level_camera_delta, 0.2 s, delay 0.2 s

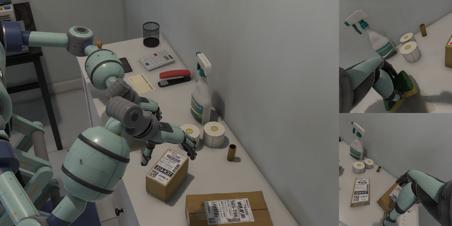R 6 723 626, 0 100 -1, 93 1 37, 96, tips 15 -12 123, 21 106 124, 4 106 125, -13 107 122. L -57 952 967, 0 100 0, -86 0 -52, 39, tips 16 -16 125, 21 -70 125, 4 -69 125, -13 -66 122. Camera 1012, 1 68 74, 100 -2 0

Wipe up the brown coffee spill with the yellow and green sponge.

R500500500500500500500 L459498561500500500487t499495500i500502500m500501500r500501500
